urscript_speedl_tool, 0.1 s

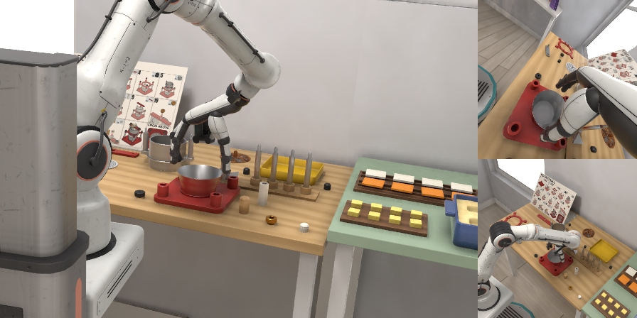R -60 496 1534, 0 100 0, -91 0 41, 126, tips 22 -7 176, 34 140 178, 9 140 178, -14 57 93, -30 56 84. Base. Camera 596, 2 30 95, 100 -8 0

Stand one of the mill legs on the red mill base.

speedl(in_tool([-0.004, 0.002, -0.010, -0.01, 0.01, 0.04]), a=5)
rq_move(21)
set_thumb([0.000, 0.025, 0.000])
set_index([0.000, -0.011, 0.000])
set_middle([0.000, -0.011, 0.000])
set_ring([0.000, 0.000, 0.000])
set_little([0.000, 0.000, 0.000])
set_base([0.000, 0.000, 0.00])
